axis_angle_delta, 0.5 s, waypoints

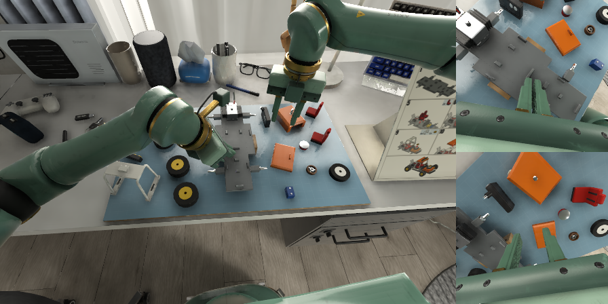R 532 -208 97, -10 5 -99, -43 -90 0, 37. L 477 -57 63, 18 -52 -84, -94 -33 0, 4. Base. Head -9 56. Camera 211 -12 459, 55 -9 -83, -16 -99 0

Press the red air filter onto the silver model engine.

right position: -3.9 -6.5 -5.4; rotation: -0.30 -0.46 -0.84 11.9
left position: 0.0 0.0 -0.3; rotation: 0.75 0.54 0.39 0.3; gripper: 0.7
base: 0.0 0.0 0.0
